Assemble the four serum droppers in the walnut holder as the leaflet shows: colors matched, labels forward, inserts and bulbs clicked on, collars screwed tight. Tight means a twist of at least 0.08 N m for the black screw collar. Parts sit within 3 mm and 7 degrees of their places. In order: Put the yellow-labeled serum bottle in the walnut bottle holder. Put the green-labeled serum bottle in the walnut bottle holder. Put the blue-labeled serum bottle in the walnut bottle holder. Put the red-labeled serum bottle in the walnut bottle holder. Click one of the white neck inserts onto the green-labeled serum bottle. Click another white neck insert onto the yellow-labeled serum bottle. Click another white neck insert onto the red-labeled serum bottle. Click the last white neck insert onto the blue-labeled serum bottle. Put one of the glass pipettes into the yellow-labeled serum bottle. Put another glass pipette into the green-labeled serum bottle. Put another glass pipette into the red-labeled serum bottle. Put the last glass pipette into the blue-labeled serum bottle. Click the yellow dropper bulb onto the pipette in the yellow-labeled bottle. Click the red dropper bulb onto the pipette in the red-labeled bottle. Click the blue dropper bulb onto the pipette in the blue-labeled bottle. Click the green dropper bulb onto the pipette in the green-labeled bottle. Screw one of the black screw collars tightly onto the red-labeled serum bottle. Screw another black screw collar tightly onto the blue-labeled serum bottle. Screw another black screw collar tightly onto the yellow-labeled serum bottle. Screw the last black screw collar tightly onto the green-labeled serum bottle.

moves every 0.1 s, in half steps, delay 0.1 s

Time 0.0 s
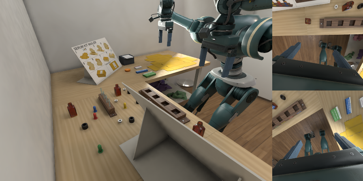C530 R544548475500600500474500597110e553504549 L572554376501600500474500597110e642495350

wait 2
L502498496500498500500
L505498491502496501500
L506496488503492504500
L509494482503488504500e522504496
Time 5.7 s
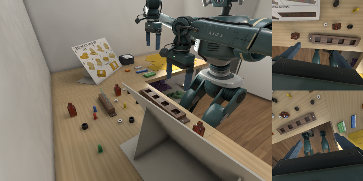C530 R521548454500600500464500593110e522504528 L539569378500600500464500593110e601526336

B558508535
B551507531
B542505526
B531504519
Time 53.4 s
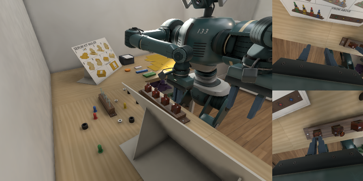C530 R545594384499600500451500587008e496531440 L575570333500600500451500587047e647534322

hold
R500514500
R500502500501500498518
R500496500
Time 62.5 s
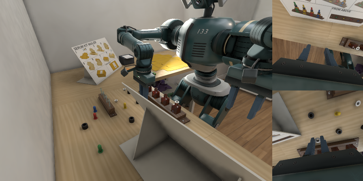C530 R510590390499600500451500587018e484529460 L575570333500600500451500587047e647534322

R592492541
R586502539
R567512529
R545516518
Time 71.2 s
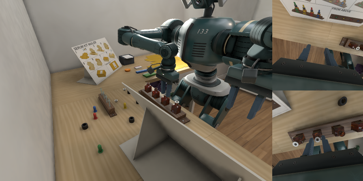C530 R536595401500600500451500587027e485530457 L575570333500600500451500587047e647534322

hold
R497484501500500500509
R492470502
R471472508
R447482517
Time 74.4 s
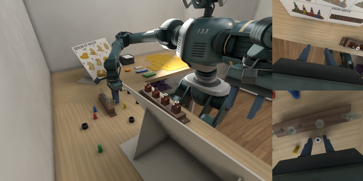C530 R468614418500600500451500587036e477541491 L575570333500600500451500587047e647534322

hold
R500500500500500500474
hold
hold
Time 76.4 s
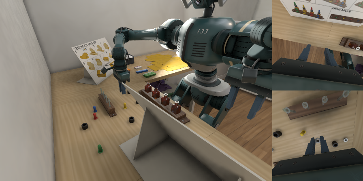C530 R482598419499600500451500587017e477534493 L575570333500600500451500587047e647534322

R602458499e502468482
R604464498
R607470498499500497500
R609484499
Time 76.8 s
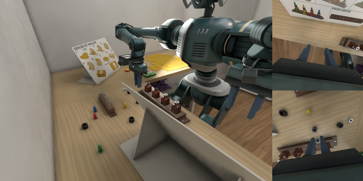C530 R504589419499600500451499587017e478528490 L575570333500600500451500587047e647534322

R604496498
R581510498
R555516499
R528514501
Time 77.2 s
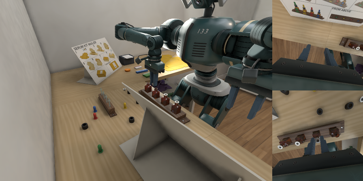C530 R524589419500600500451500587017e478527480 L575570332500600500451500587047e647534322

hold
hold
hold
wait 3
R499506497
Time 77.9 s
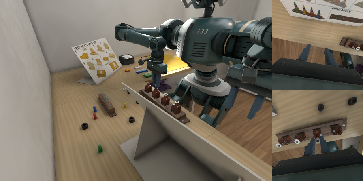C530 R526591419500600500451500587017e479528477 L575570333500600500451500587047e647534322

R499512497
R499516497
R501514498
R500512500
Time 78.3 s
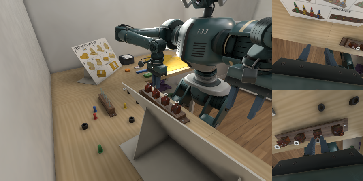C530 R526593418500600500451500587017e479529477 L575570333500600500451500587047e647534322

R500508500
hold
hold
R500498500
R500490500
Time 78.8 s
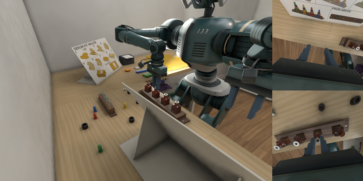C530 R526594418500600500451500587017e479530477 L575570333500600500451500587047e647534322

R500482500
R500482500
R500490500
hold
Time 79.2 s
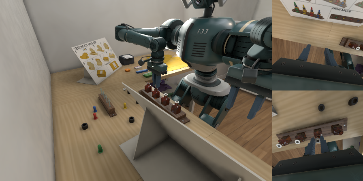C530 R526591418500600500451500587017e479528477 L575570333500600500451500587047e647534322

hold
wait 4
R499506502
R499512502
R500514500
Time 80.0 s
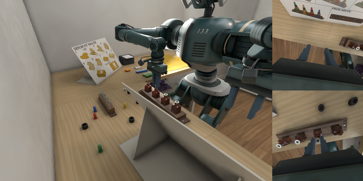C530 R526591418500600500451500587017e479528477 L575570333500600500451500587047e647534322

R500514500
R500512500
R500508500
R500504500
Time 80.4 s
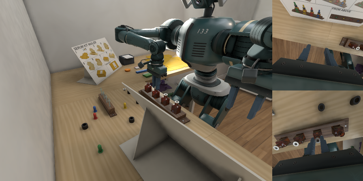C530 R526594418500600500451500587017e479530477 L575570333500600500451500587047e647534322

hold
hold
hold
R500500500500500500511
hold
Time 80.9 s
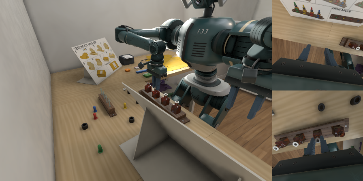C530 R526594419500600500451500587017e479530477 L575570333500600500451500587047e647534322

hold
hold
R500498500
R500494500
R500490500
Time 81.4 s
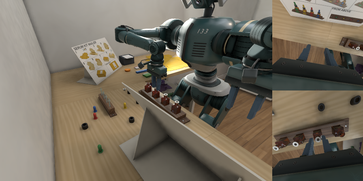C530 R526594419500600500451500587028e479530477 L575570333500600500451500587047e647534322

R500490500
R500492500
hold
hold
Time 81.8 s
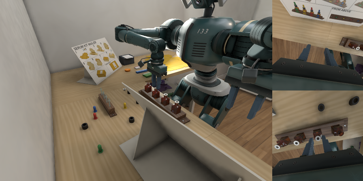C530 R526592419500600500451500587028e479529477 L575570333500600500451500587047e647534322

R500502500500500500480
hold
R500500500
hold
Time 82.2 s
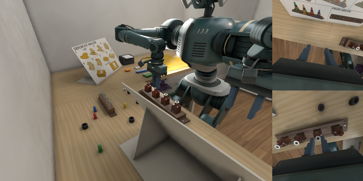C530 R526593419500600500451500587017e479529477 L575570333500600500451500587047e647534322

R500500500
R500506500
R500510500e501496498
R500514500e501498498
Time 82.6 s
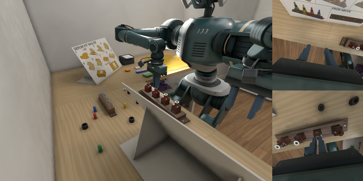C530 R526593419500600500451500587007e479529477 L575570333500600500451500587047e647534322

R500516500e501504498
R500520500e499512497 Le500496500
R500524500
R499526502
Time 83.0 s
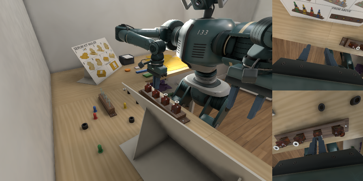C530 R526594418500600500451500587007e479529477 L575570333500600500451500587047e646534321

hold
hold
hold
R499514502
R499502502500500500518
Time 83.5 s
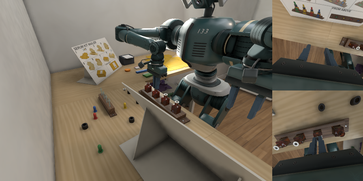C530 R526594418500600499451500587007e479529477 L575570333500600500451500587047e647534322

R500496500500500500500
R500490500
R500492500
R500500500
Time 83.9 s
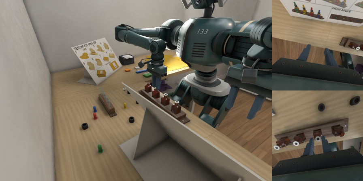C530 R526593418500600500451500587025e479529477 L575570333500600500451500587047e647534322

R500506500
R500508500
R500508500
hold
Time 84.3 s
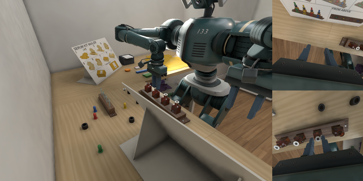C530 R526594418500600500451500587025e479529477 L575570333500600500451500587047e647534322

hold
hold
R500502500
hold
hold
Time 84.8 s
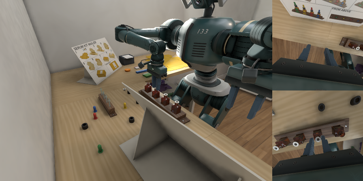C530 R526594418500600500451500587025e479529477 L575570333500600500451500587047e647534322

hold
R500500500500500500489
hold
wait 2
R500498500
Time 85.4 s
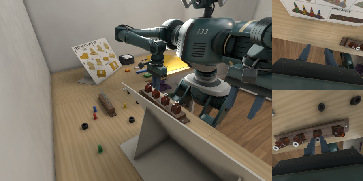C530 R526595418500600500451500587017e479529477 L575570333500600500451500587047e647534322

R500496500
R500494500
R500492500
R500494500
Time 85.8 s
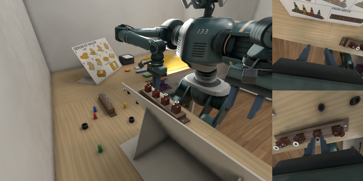C530 R526594419500600500451500587017e479529477 L575570333500600500451500587047e647534322

hold
hold
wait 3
R500504500
R500506500
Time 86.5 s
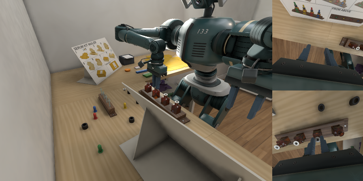C530 R526593419500600500451500587017e479529477 L575570333500600500451500587047e647534322

R500506500
R500506500
hold
R500502500500500500510
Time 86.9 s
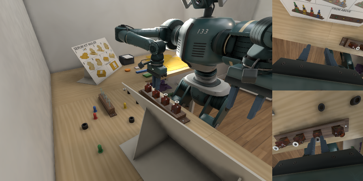C530 R526595419500600500451500587017e479529477 L575570333500600500451500587047e647534322

R500500500500500500509
hold
hold
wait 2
R500486500500502500509
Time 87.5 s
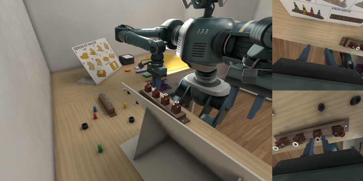C530 R526595419500600500451500587026e479529477 L575570333500600500451500587047e647534322

R496470502
R483468513500506500500
R465474526500512500500
R444486541500518500500
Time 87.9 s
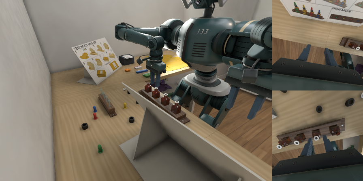C530 R523589420500600500454500589035e478527479 L575570332500600500451500587047e647534322

R430500553500522500500
R422510558500526500500
R421516559500528500500
R421522559502530501500e515510587
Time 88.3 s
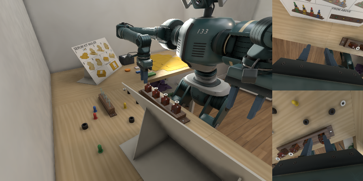C530 R508589431500600499470501595035e478528498 L575570333500600500451500587047e647534322

R422526558502530501500e518508577
R423530556500528500500
R425536557500528500500
R430542553502526501500
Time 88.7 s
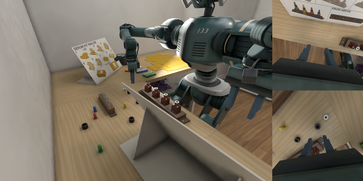C530 R491595444500600499492501600035e482531517 L575570333500600500451500587047e647533322

R436542547502524501500
R452538536500518500500
R469530523500510500500
R485516509
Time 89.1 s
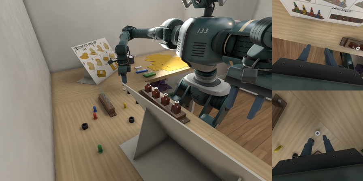C530 R479604453501600500507500600035e486535526 L575570333500600500451500587047e647533322

R494504501
R500500500
hold
R502500501500502500500
hold
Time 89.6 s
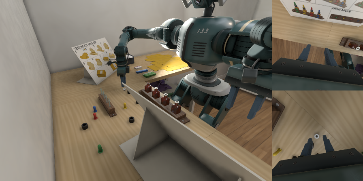C530 R478605453500600500508500600035e486535527 L575570333500600500451500587047e647533322

hold
hold
R500514496
R501528494
R500534496
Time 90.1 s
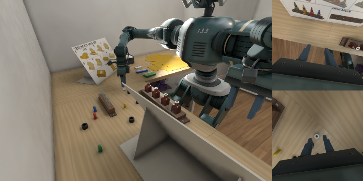C530 R478606453500600500509500600035e486536526 L575570333500600500451500587047e647533322

R499532497
R501526498
R500518500
R500508500
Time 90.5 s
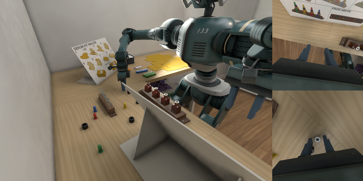C530 R478613452500600500509500600035e485539525 L575570333500600500451500587047e647533322

R500502500
R500500500499500502474
hold
R500500500
